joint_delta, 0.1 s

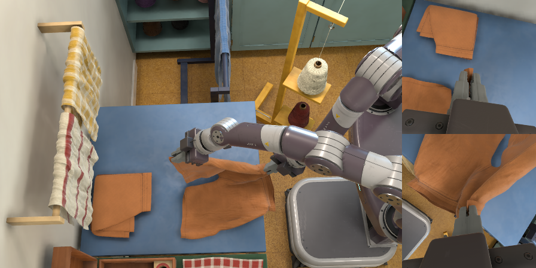R joints -41 -8 74 89 -84 22 62, 391 -17 916, 51 -5 -86, 72 -52 46, 3. L joints -26 40 37 43 -36 28 53, 673 -34 1004, 65 0 -76, 0 -100 0, 8. Torso joints 726. Base. Camera 556 442 2246, 3 -40 -91, -100 2 -5

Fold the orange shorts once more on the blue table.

R500501498501502500498497 L497505500495496501506497 B500500500
